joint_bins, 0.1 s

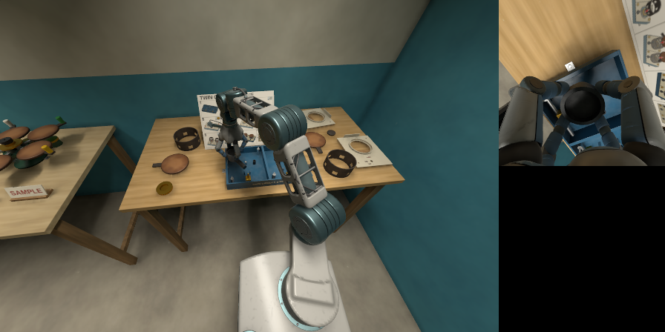R joints 9 -43 37 71 -1 72 100, 613 238 130, 0 1 -100, 42 -91 -1, 65, tips 0 -41 157, 43 0 157, 0 43 157, -41 0 157. Torso joints 594. Base. Head 0 49. Camera 18 163 713, 65 -1 -76, -1 -100 0

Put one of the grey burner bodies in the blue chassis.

130 132 128 133 128 123 149 80 128 128 128 128 128 128 128 128 128 128 128 128 128 128 128 128 128 128
